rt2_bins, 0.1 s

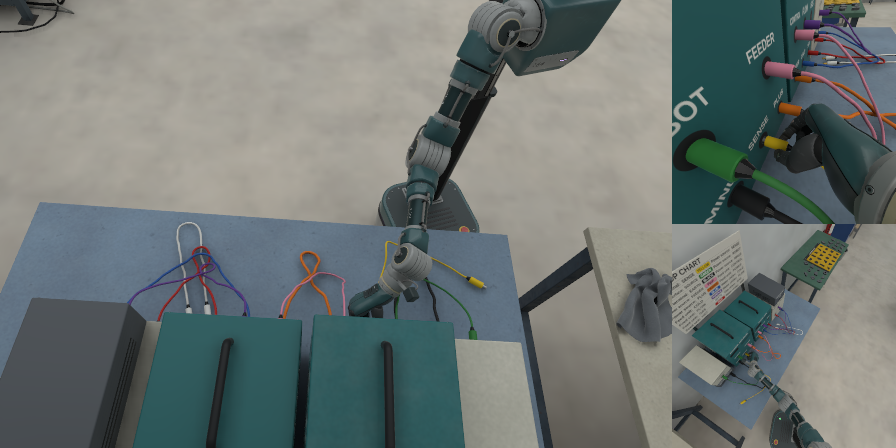R 574 -625 55, 62 -15 -77, -29 -96 -5, 3, tips 14 35 124, 16 60 126, 7 45 63, -10 43 56, -22 42 51. Base. Camera 789 -855 1108, -44 22 -87, 31 95 8

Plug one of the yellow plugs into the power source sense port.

0 129 128 129 128 128 128 255 128 128 128 128 128 128 128 128 128 128 128 128 128 128 128 128 128 128
